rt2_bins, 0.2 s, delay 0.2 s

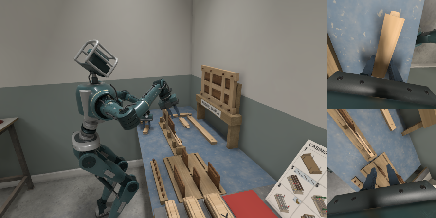R 405 -400 290, 41 -10 -91, 74 -55 39, 30. L 403 84 12, 0 0 -100, -86 50 0, 35. Base. Camera -124 -1293 692, 43 84 -33, 89 -46 -3

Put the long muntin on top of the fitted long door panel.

0 128 128 128 128 128 128 186 128 128 149 128 128 128 254 128 128 128
